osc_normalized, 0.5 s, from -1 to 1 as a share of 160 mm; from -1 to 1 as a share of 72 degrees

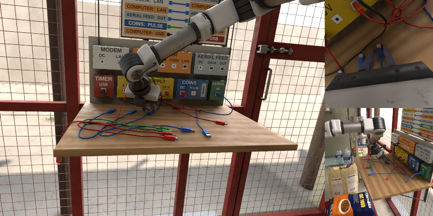R 798 -156 25, 32 -62 -71, -90 -45 -1, 28. Base. Camera 254 361 231, 65 -71 -26, -72 -69 7

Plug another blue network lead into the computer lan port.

[0.006, -0.006, -0.064, 0.000, 0.003, 0.000, 0.49, 0.000, 0.000, 0.000]
